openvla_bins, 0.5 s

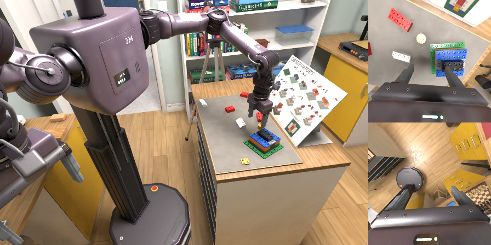R -228 136 356, 7 78 62, -44 58 -68, 110. L 338 -13 984, 8 78 62, 39 54 -74, 80. Base. Camera 1557, -8 -78 -62

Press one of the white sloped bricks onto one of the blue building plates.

128 127 128 128 128 128 255 101 117 205 131 161 154 184 128 128 128
